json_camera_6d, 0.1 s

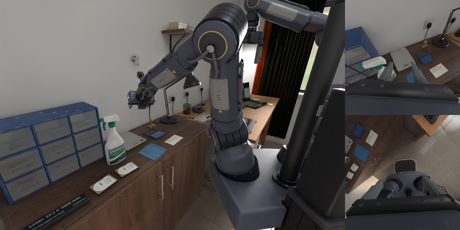R 332 -249 732, -1 93 36, 99 -4 12, 110. L -174 -44 771, -42 30 86, 90 -2 44, 50. Camera 1333, 1 -93 -36
{"right": {"position": [0.332, -0.249, 0.732], "rotation": [-0.127, -0.354, 0.927, 0.992, -0.037, 0.122], "gripper": 0.110}, "left": {"position": [-0.174, -0.044, 0.771], "rotation": [-0.155, -0.953, 0.259, 0.896, -0.025, 0.443], "gripper": 0.050}}

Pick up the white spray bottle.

{"right": {"position": [0.332, -0.249, 0.732], "rotation": [-0.128, -0.354, 0.926, 0.992, -0.037, 0.122], "gripper": 0.110}, "left": {"position": [-0.190, -0.018, 0.775], "rotation": [-0.222, -0.962, 0.157, 0.816, -0.095, 0.570], "gripper": 0.050}}
